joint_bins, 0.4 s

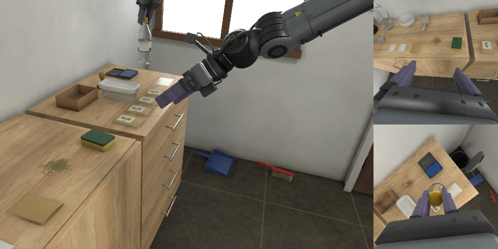R joints -18 79 -16 120 -65 -44 4, 277 -486 1099, 11 -31 -95, -94 -35 0, 31. L joints 9 64 -58 106 2 -18 -147, 445 278 1053, 66 -33 -67, -65 -71 -29, 94. Torso joints 728. Base. Camera 710 910 1356, -40 -78 -48, -91 41 8

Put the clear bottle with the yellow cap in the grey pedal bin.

88 189 108 134 189 158 195 77 128 128 128 128 128 128 128 255 128 128 128 128
